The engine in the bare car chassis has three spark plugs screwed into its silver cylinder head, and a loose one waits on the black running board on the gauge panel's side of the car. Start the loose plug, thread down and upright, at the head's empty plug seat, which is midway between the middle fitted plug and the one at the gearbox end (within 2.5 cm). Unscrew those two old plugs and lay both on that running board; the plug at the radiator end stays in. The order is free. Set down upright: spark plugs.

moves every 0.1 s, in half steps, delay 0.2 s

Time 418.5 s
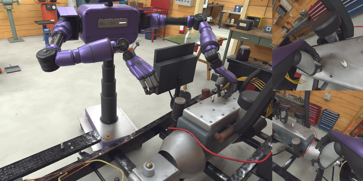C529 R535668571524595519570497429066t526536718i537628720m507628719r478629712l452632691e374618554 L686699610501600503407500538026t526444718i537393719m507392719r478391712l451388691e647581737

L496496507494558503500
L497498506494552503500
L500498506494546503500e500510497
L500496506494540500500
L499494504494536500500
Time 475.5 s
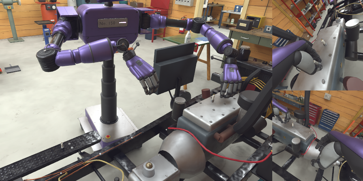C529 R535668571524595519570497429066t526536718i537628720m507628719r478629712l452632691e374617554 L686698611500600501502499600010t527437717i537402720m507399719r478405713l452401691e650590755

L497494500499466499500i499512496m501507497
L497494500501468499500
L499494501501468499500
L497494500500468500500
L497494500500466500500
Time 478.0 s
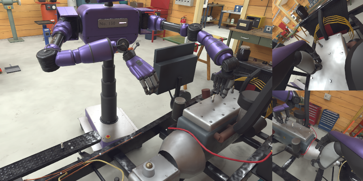C529 R535668571524595519570497428066t526536718i537628720m507628719r478629712l452632691e374617554 L688697610499600500468500405009t526436717i537403719m507399720r478406713l452402691e624594684

hold
Lt501481494i499509497
L495492509500506500500t500491497i499505498m500504498
L496496507500514500500t500501500i500500499m500499500
L495496506500524500500t500502500i500498500m500498500r500498500l500498500
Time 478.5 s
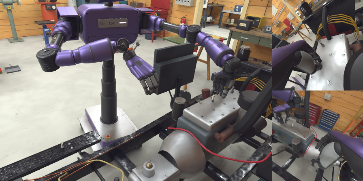C529 R535667571524595519570497429066t526536718i537628720m507628719r478629712l452632691e374617554 L688697610500600500470500405009t526436717i537403719m507399720r478406713l452402691e624595683

L496496504499534501500t500503500i500497500m500497500r500496500l500496500e503496500
L496498502500546503500t500503500i500496501m500496500r500495500l500495500
L496498502500556503500t500506500i500491500m500494500r500488500l500488500
L493496502500564503500m500496500r500489500
L494498503500572503500t500502500e527480553
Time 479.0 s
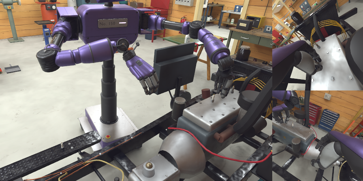C529 R535668571524595519570497429066t526536718i537628720m507628719r478629712l452632691e374618554 L688697610501600500437501422020t526442717i537398720m507394720r478399713l452395691e632587696

L493498504499582504500
L494496503499592504500
L495498506497600503500e538494603
L493500507497602503500e532496609
L493498507496596504500e525504602
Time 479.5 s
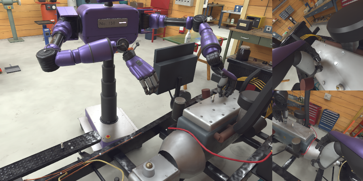C529 R535668571524595520570497429066t526536718i537628720m507628719r478629712l452632691e374617554 L687697610501600502400501494026t526444717i537392719m507392720r478391713l452388691e644579724

L495496509496584504500e517514587
L497496506494574503500e511516568
L497496506494562503500
L499496507494554503500
L500496506494548503500
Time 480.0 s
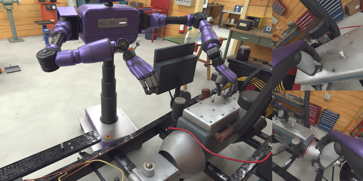C529 R535667571524595519570497429066t526536718i537628720m507628719r478629712l452632691e374618554 L686698610501600503422499563026t526444717i537392719m507392720r478391713l452388691e648579747

L502498507494544503500e500508500
L502498507496540502500
L500494506496536502500
L500494503496534502500
L502498504497532500500
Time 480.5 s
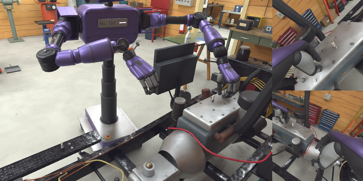C529 R535667571524595519570497429066t526536718i537628720m507628719r478629712l452632691e374617554 L686697611500600502459499591026t526444717i537392719m507392720r478391713l452388691e649580756

L502498504499532501500
L500498506499532501500
L499496504497534503500
L500498506499538501500
L502500504499542501500e496536436
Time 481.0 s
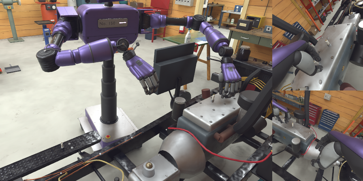C529 R535667571525595519570496428066t526536718i537628720m507628719r478629712l452632691e374618554 L686697611501600501495499600026t526444717i537392719m507392720r478391713l452388691e650587757

L500500503500544503500
L499498501500550503500
L497498503501552501500
L497500503501542501500
L497500503501530501500
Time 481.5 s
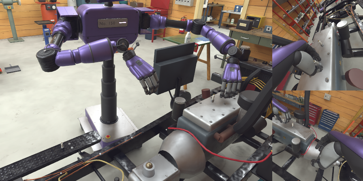C529 R535667571525595519570496428066t526536718i537628720m507628719r478629712l452632691e374617554 L687697612501600499540500591026t526444717i537392719m507392720r478391713l452388691e649595746

hold
L496498502503502500500
hold
L497498503
Lt500494500i500504500m500506499r500505500l500504500
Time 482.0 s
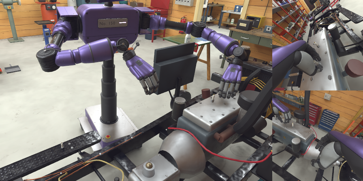C529 R535667571524595519570497429066t526536718i537628720m507628719r478629712l452632691e374617554 L686697612500600500553500585026t526444717i537392719m507392720r478391713l452388691e648598740

L497496503500494500500
L499496501500490500500i500505500m500506500r500505500l500504500
L500496503500486500500t500496500i500505500m500505500r500505500l500504500
L499496501499480501500t500501500i500505500m500505500r500505500l500504500e497502489
L497496503497468500500i500505500m501500500r500505500l500504500
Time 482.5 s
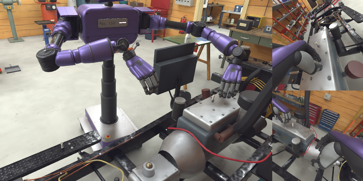C529 R535667571524595519570497429066t526536718i537628720m507628719r478629712l452632691e374617554 L686697612500600501547499588015t526439718i537398719m506398720r478397713l452393691e648597742

L497496503499458499500i500505500r500505500l500504500
L497496503499454499500t501495499i499502499m500502499r500505500l500506500e502484515
L497496503499454499500t501486496i499505497m500506498r500503500
L499496501497456500500t502479494i499509496m500508497
L499496501497460500500t502478493i499511496m501508497
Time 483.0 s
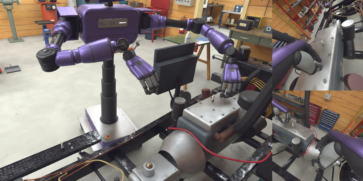C529 R535667571524595519570497429066t526536718i537628720m507628719r478629712l452632691e374617554 L686697611500600502515498599013t526439718i537401719m507399720r478405713l451400691e649592751

L499496501499462499500e499476480
L499496501499464499500
L499496501500468497500t500480494
L499496501500468497500
L497496500501468499500e499502466
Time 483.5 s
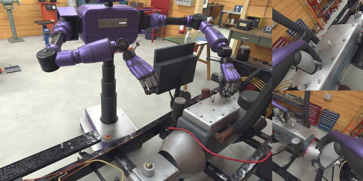C529 R535667571524595519570497429066t526536718i537628720m507628719r478629712l452632691e374618554 L686697611499600500473500596009t528436717i537402719m507400720r478405713l452402691e649582758

L497496500501466499500
L500498500501462499500
L500496500501460499500
L500496500503454500500
L500498500503448500500e494494424
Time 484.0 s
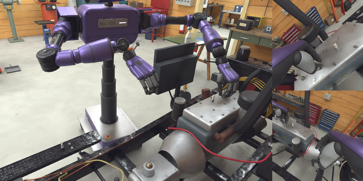C529 R535667571524595519570497429066t526536718i537628720m507628719r478629712l452632691e374618554 L686697611500600500444500583009t527436717i537402719m507399720r478405713l452402691e649581757

L500496500501440499500t499481493m500508496
L501496499503432500500
L501496499506422500500e481502368
L501496499506412500500
L503496500507404498500e460510326
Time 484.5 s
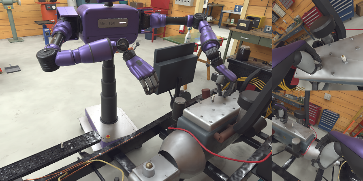C529 R535667571524595519570497428066t526536718i537628720m507628719r478629712l452632691e374618554 L686697610499600498405500530009t527436717i537402719m506400719r478405713l452402691e648580742

L503496500508402500500
L501496501508406500500e440532327
L501496501506410500500
L500496503506420500500e431550354
L499496504506428500500e424548358
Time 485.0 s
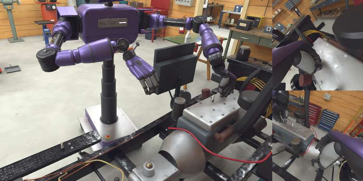C529 R535668571524595519570497428066t526536718i537628720m507628719r478629712l452632691e374617554 L688697610499600498418498443009t526437717i537403718m506400719r478405713l452402691e639584709

L497496506506438500500
L497494506504446498500
L495492509503456497500
L493488510501466499500
L493486510501480499500t499481494i500509497m501509497
